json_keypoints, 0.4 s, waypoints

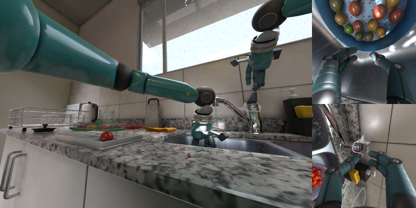R 718 -111 372, 82 0 -57, 57 -1 82, 21, tips 0 -20 145, 12 19 147, -12 19 147. L 621 95 86, 31 12 -95, -81 56 -19, 31, tips 0 24 145, 12 -24 146, -12 -24 147. Base. Head 29 -9. Camera 165 41 227, 86 48 15, 49 -87 0
{"right": {"points": [618.8, -110.5, 440.2, 706.0, -110.4, 355.2, 729.4, -110.9, 389.4], "thumb": [0.0, -19.9, 145.2], "index": [11.5, 18.6, 146.7], "middle": [-11.5, 18.6, 146.7]}, "left": {"points": [584.2, 81.3, 199.4, 600.4, 109.4, 81.1, 641.3, 81.0, 90.8], "thumb": [0.0, 24.2, 145.5], "index": [11.5, -23.5, 146.4], "middle": [-11.5, -23.8, 146.9]}, "base": [0.0, 0.0, 0.000], "head": [0.507, -0.155]}

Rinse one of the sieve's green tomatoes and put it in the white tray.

{"right": {"points": [618.9, -110.6, 440.2, 706.1, -110.5, 355.1, 729.7, -111.0, 389.6], "thumb": [0.0, -19.6, 145.2], "index": [11.5, 18.3, 146.3], "middle": [-11.5, 18.3, 146.3]}, "left": {"points": [572.5, 66.3, 171.3, 588.6, 94.4, 53.0, 629.5, 66.0, 62.7], "index": [11.5, -23.0, 146.4], "middle": [-11.5, -23.9, 146.9]}}
